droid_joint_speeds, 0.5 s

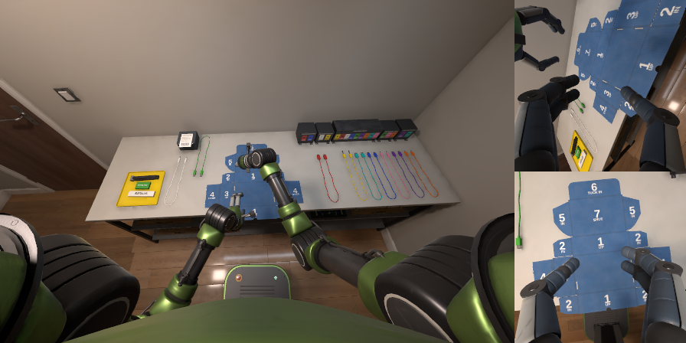R joints -25 15 88 26 -66 100, 612 39 1037, 48 -5 -88, 2 -100 6, 60, tips 0 -39 145, 12 38 146, -12 38 146. L joints -27 -23 126 7 -87 31, 404 75 1034, 76 -13 -63, -64 -21 -74, 59, tips 0 39 145, 12 -38 147, -12 -38 147. Torso joints 807. Base. Head 0 58. Camera 93 5 1799, 53 0 -85, 0 -100 0

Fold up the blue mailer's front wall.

[-0.01, -0.01, 0.02, -0.01, 0.00, 0.01, 0.52, 0.000, 0.000, 0.000, 0.000, 0.000, 0.000, 0.000, 0.000, 0.000, 0.00, -0.02, 0.02, 0.00, 0.01, 0.00, 0.53, 0.000, 0.000, 0.000, 0.000, 0.000, 0.000, 0.000, 0.000, 0.000, 0.000, 0.003, -0.002, -0.001, 0.00, 0.00]
